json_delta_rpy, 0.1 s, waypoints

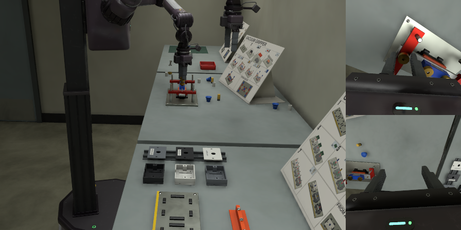R 494 -350 1155, 0 0 -100, -10 -100 0, 79. L 413 42 930, 0 0 -100, 17 -99 0, 31. Base. Camera -57 -1633 1390, 23 91 -36, 97 -24 2

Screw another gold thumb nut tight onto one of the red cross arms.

{"right": {"position": {"x": -0.1, "y": 0.3, "z": 0.4}, "rotation": {"roll": 0.1, "pitch": 0.3, "yaw": 0.4}}, "left": {"position": {"x": -0.3, "y": -0.9, "z": 0.8}, "rotation": {"roll": 0.1, "pitch": 0.0, "yaw": 50.4}}, "base": {"forward": -0.1, "left": 0.0, "turn_left": 0.0}}
